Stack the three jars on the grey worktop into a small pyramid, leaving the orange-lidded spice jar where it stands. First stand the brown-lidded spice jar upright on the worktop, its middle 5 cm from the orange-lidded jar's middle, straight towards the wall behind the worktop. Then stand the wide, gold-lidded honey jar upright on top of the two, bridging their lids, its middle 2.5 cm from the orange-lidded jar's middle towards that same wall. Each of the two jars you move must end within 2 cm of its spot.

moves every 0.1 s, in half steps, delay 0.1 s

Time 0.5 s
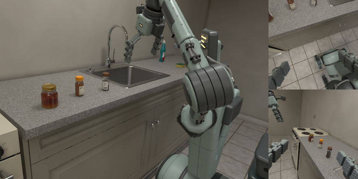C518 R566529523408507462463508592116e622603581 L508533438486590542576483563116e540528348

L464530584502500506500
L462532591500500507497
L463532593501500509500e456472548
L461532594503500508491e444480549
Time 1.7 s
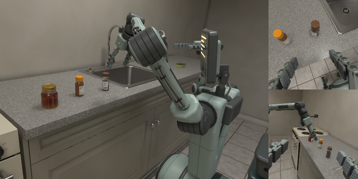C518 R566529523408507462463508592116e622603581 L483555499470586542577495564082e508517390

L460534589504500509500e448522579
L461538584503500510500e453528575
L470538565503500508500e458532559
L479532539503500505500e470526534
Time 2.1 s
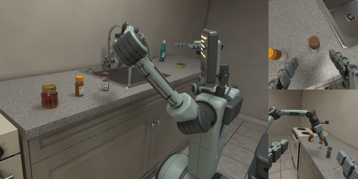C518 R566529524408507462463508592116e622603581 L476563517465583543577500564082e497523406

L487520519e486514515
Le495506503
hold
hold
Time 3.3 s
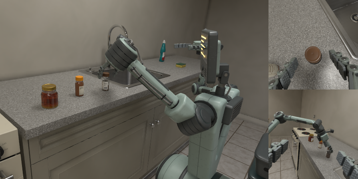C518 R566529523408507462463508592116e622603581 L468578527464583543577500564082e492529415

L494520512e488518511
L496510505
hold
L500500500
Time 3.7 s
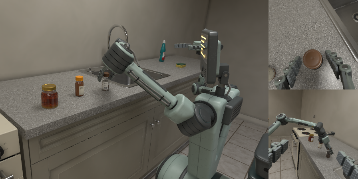C518 R566529523408507462462508592116e622603581 L467581528464583544577500564053e490531417

L500502500500500500476
hold
L500500500
hold
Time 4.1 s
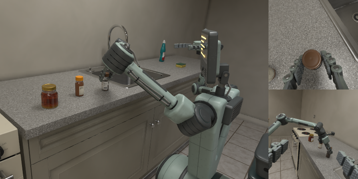C518 R566529523408507462462508592116e622603581 L467581528464583544577500564042e490531417

L500498500
L500490500
L500480500e500500500
L500464500e498502501
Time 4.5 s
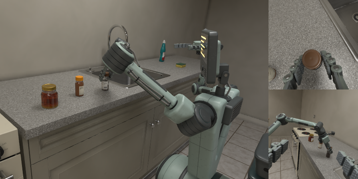C518 R566529523408507462462508592116e622603581 L467579529464583544577500564042e490531417

L500456500e497504502
L502462499e497504502
L500476500e497504502
L500488500e498502501
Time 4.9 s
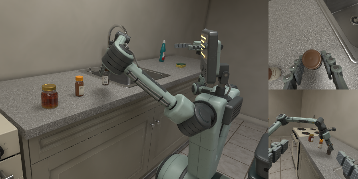C518 R566529523408507462462508592116e622603581 L467571528464583544577500564042e490532417

hold
hold
L487498495501498502500
L467498489500496500500
L443496479500492500500
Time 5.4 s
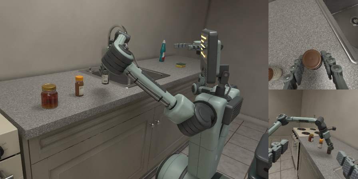C518 R566529523408507462462508592116e622603581 L465571528463582543577500564042e489532417

L423494474500490500500e490516490
L410492470500490500500e487520492
L408498467500490500500
L409504462501488502500
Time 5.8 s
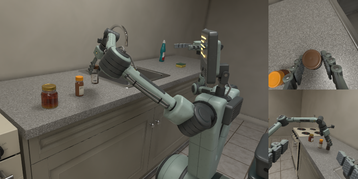C518 R566529523408507462463508592116e622603581 L447570522461583540572500570042e487536415

L414510455501488502500
L428522453501490502500e488522479
L444530456500490500500e487524475
L468532469e491518480
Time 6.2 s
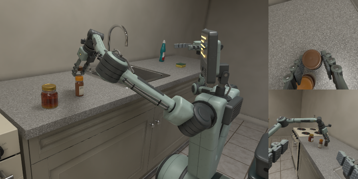C518 R566529523408507462462508592116e622603581 L430574512458583538566499575042e485540410

L491530484e496512483
L503526493e496510488
L505520497498500501527
L504512499
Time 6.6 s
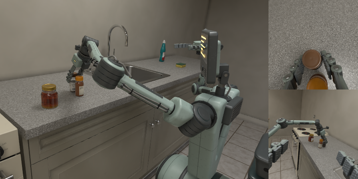C518 R566529523408507462462508592116e622603581 L427580509457583537564500576042e484543407

L500502500500500500500
L500502500
hold
hold
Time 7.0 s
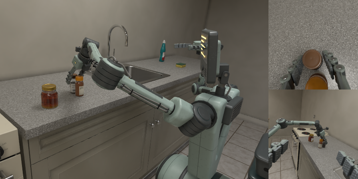C518 R566529523408507462462508592116e622603581 L427581509457583536565500576055e484543407

hold
hold
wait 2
L505486497
L509470491
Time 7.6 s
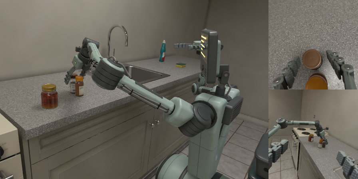C518 R566529523408507462462508592116e622603581 L428580508457583536565500576069e484542407

L513450484
L513436476500498500503
L507432458500490500503e514482478
L502442440500482500517
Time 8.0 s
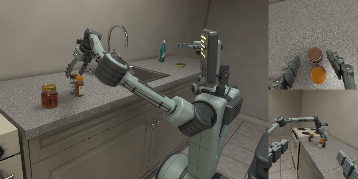C518 R566529523408507462462508592116e622603581 L430567502456582535562500578070e487538404

L496462422500478500500
L495478410500478500528
L495494403499480498500e510514434
L494502401499482498534e509524433
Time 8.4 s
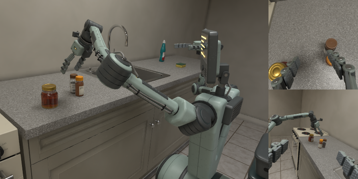C518 R566529523408507462462508592116e622603581 L430561483451582528549500587076e489538391

L494506401500482500500e511526433
L496510405500482500500e512526438
L494512416497482500500e510526449
L492514430497482500500
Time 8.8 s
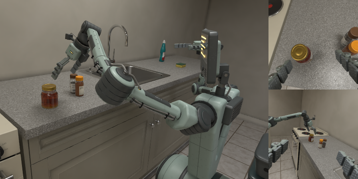C518 R566529523408507462462508592116e622603581 L428563464447582522538499593106e491543379

L490518458499486498500
L492518481499492498500
L494510495
hold
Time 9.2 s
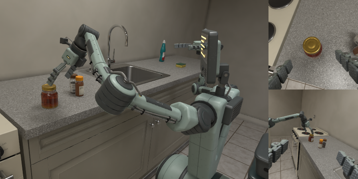C518 R566529523408507462462508592116e622603581 L427566456446582517530500595106e492547373

hold
hold
L491514504
L480530507
L468550510
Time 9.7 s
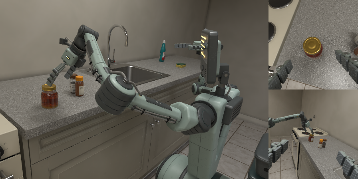C518 R566529523408507462462508592116e622603581 L425568457446582517530500595106e492547374

L462560512
L464556511
L470546509500500500474e487516509
L479532508
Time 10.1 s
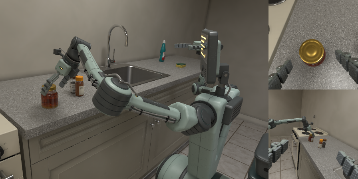C518 R566529523408507462463508592116e622603581 L417580459446583517530500595106e489550376

L485524506
L492512503
L497504500
hold
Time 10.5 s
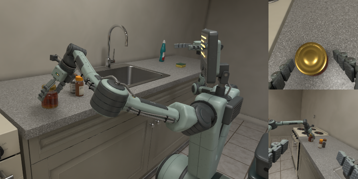C518 R566529523408507462463508592116e622603580 L414585460446583517530500596092e488551377

L500500500501500502476
hold
L500500500500500500500
hold
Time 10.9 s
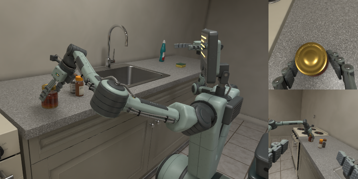C518 R566529523408507462462508592116e622603580 L414585460446582517530500596068e488551377

L500498500
L500488500
L500474500
L501450502
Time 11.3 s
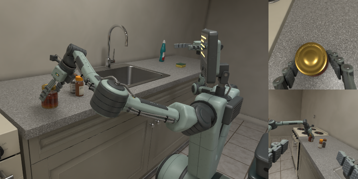C518 R566529523408507462462508592116e622603581 L414584460446583517530500596068e488550377

L503434500
L503428500
L502432499e503480515
L503448500
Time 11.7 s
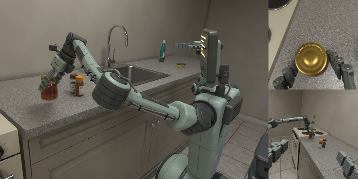C518 R566529523408507462462508592116e622603581 L414571460446583517530500595068e489545381

L501468502
L500482500
hold
hold
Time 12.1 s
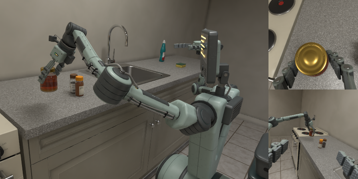C518 R566529523408507462462508592116e622603581 L414565460446583517530500596068e490543382

hold
L509492516500504500500
L515484536500508500500
L524472559498512501500
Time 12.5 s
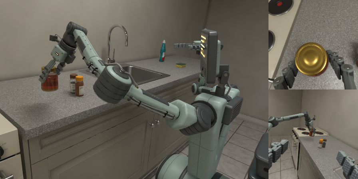C518 R566529523408507462462508592116e622603581 L416564464447583518533500595068e490542384

L533464577501514502500
L538460588501516502500e498474553
L540462592500518500500
L540468594500520500500
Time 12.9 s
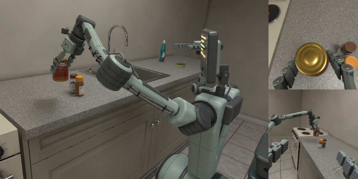C518 R566529523408507462463508592116e622603581 L423556482450583525544500590068e490536396

L540472594501520502500
L536484585501518502500e499488554
L529496572501516502500
L520512545501510502500
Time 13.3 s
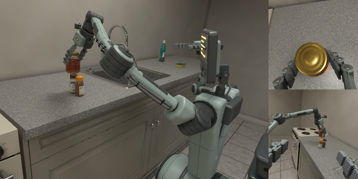C518 R566529524408507462463508592116e622603581 L431553500453583531555500584068e490532406

L509522520
L503524505
L502524499502500499528
L500512497
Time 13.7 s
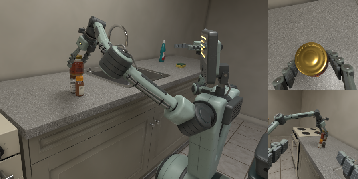C518 R566529524408507462462508592116e622603581 L432559505453582533557500582068e489533408

L500502497
hold
hold
hold
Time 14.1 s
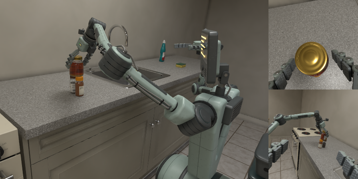C518 R566529523408507462462508592116e622603581 L432559504454582533557499582096e489533408

hold
hold
L505486497
L511468492
L522454487
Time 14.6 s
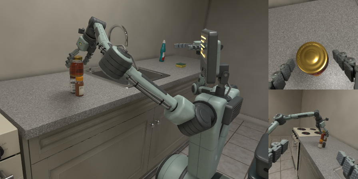C518 R566529523408507462462508592116e622603581 L434556503454582533557500582096e490532407

L532450480e511486487
L547450466e512488472
L562452453e519484457
L572454449e522484455
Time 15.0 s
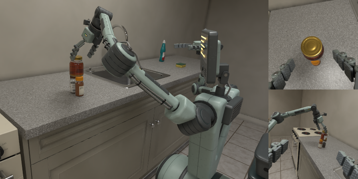C518 R566529523408507462462508592116e622603581 L444545496453582533557499582096e493529401

L568458454e520486459
L552470466e515490472
L533480477
L515492490
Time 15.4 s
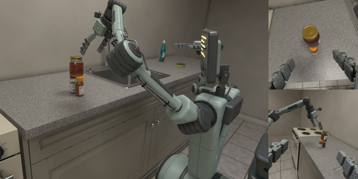C518 R566529523408507462462508592116e622603581 L456538488453582533557499582096e497527393

hold
hold
L500500500
hold
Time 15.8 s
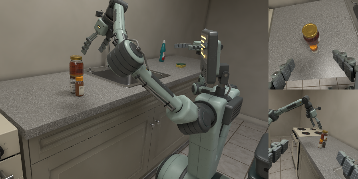C518 R566529523408507462462508592116e622603581 L456538488454582533557499582096e497527393

hold
hold
hold
hold
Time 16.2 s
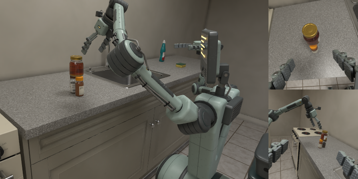C518 R566529523408507462462508592116e622603581 L456537488454582533557499582096e497527393

hold
hold
hold
hold
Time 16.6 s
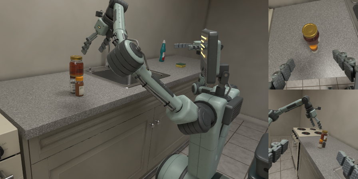C518 R566529523408507462462508592116e622603581 L456537488454582533557499582096e497527393

done
